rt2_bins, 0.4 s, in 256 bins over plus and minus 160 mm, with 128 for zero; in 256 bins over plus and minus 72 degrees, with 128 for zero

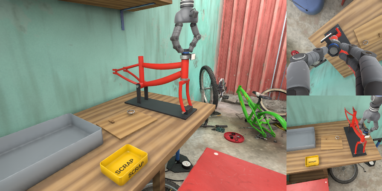R 688 -177 1128, 0 -1 -100, 85 53 0, 32, tips 0 -29 177, 15 25 178, -15 25 178. Base. Camera 586 673 1169, 35 -88 -32, -93 -35 -4

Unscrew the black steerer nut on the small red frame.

0 128 128 128 128 128 115 239 128 144 122 128 115 124 128 116 124 128 128 128
